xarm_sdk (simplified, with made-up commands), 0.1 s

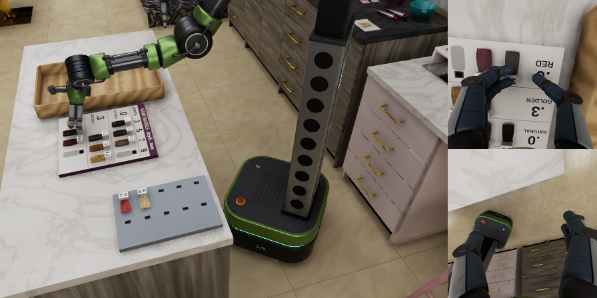R 661 -181 98, 2 1 -100, 47 -88 0, 126, tips 0 -75 146, 12 74 147, -12 74 147. L 603 565 48, 22 21 -95, 64 -77 -2, 32, tips 0 25 145, 12 -24 147, -12 -23 145. Base. Camera -258 1334 845, 29 -69 -67, -92 -38 0
right.set_servo_cartesian([660.9, -180.9, 98.5, 179.8, -1.4, 28.2])
right.set_gripper_position(850)
right.move_thumb(0.0, -74.8, 145.6)
right.move_index(11.5, 73.6, 146.7)
right.move_middle(-11.5, 73.6, 146.7)
left.set_servo_cartesian([602.9, 564.8, 48.1, -178.5, -17.6, 39.2])
left.set_gripper_position(214)
left.move_thumb(0.0, 25.2, 145.2)
left.move_index(11.5, -24.2, 146.5)
left.move_middle(-11.5, -23.3, 144.6)
base.move(0.0, 0.0, 0.0)

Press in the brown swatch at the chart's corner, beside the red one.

right.set_servo_cartesian([663.7, -178.8, 97.2, 179.7, -1.2, 28.2])
left.set_servo_cartesian([600.0, 564.2, 58.1, -180.1, -17.5, 40.3])
left.set_gripper_position(218)
left.move_thumb(0.0, 23.7, 144.6)
left.move_index(11.5, -22.7, 146.0)
left.move_middle(-11.5, -25.3, 147.9)
base.move(0.0, -0.1, 0.0)
